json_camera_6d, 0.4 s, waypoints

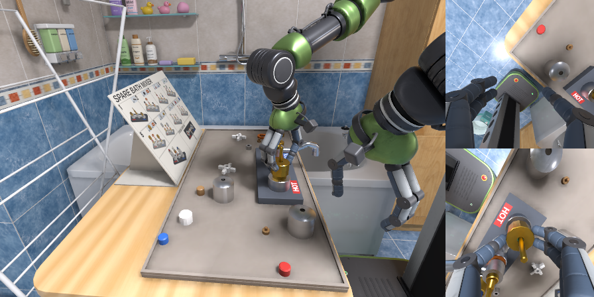R 146 32 628, -4 92 39, -84 18 -52, 40, tips 0 -29 146, 12 28 147, -12 28 146. L 230 89 411, 2 90 43, -52 -36 77, 74, tips 0 46 145, 12 -45 146, -12 -45 147. Base. Camera 406, -3 -90 -43
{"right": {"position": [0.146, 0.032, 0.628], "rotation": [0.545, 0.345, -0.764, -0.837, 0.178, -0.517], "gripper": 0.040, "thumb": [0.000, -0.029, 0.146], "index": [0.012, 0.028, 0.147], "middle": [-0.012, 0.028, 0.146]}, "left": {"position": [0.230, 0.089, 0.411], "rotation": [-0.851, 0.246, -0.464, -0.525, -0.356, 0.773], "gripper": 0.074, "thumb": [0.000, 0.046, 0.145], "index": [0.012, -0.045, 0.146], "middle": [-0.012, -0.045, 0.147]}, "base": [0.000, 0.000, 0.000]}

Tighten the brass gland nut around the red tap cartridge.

{"right": {"position": [0.146, 0.032, 0.627], "rotation": [-0.114, 0.430, -0.896, -0.992, -0.100, 0.078], "gripper": 0.021, "thumb": [0.000, -0.004, 0.136], "index": [0.012, 0.011, 0.142], "middle": [-0.012, 0.011, 0.141]}, "left": {"position": [0.230, 0.089, 0.411], "rotation": [-0.851, 0.245, -0.464, -0.525, -0.356, 0.773], "gripper": 0.074, "thumb": [0.000, 0.046, 0.145], "index": [0.012, -0.045, 0.146], "middle": [-0.012, -0.046, 0.146]}, "base": [0.000, 0.000, 0.000]}
